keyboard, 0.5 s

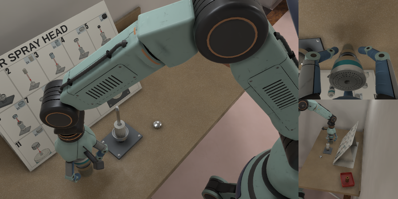R -171 738 367, 0 100 0, -97 0 -25, 57, tips 0 -37 146, 32 19 147, -31 18 147. Base. Camera 790, 0 79 61, 100 0 0

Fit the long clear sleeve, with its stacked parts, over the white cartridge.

> d1 f9 x19 thumb 0 8 0 index -8 -4 0 middle 9 -5 0
